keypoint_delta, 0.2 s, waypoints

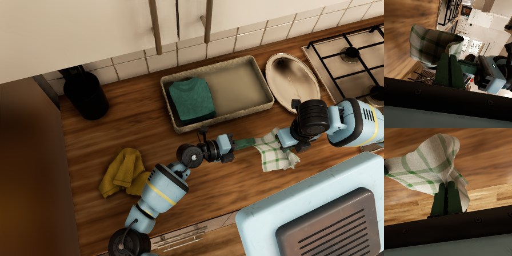R 303 878 339, -4 100 -1, 96 4 28, 3. L 193 890 363, 94 18 28, 17 -98 6, 2. Base. Camera 1944, 0 91 42, 100 -1 0

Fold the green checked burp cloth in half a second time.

R486505495532502510541494512 L503501501501496502499504502 B500500500
